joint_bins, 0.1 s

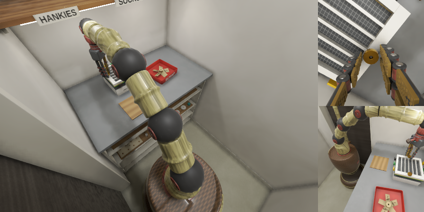R joints 4 40 10 49 0 81 -42, 791 -46 945, 1 0 -100, -62 79 0, 34. Torso joints 29. Base. Camera 36 143 1512, 45 -39 -80, -65 -76 0

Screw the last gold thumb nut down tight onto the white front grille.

128 127 129 129 129 126 85 66 128 128 128 128
